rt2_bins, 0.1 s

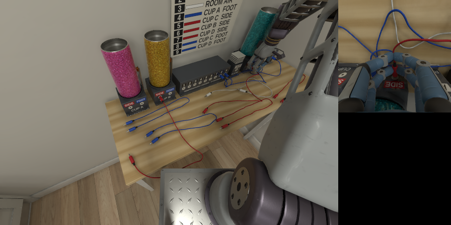R 926 -296 48, 7 -7 -100, -43 90 -9, 0, tips 19 -8 145, 18 3 143, -18 11 146, -18 -10 146. Base. Head 0 55. Camera 304 190 493, 58 0 -82, 0 -100 0

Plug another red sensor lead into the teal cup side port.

0 130 130 129 128 128 128 255 128 129 128 128 128 128 128 128 128 128 128 128 128 128 128 128 128
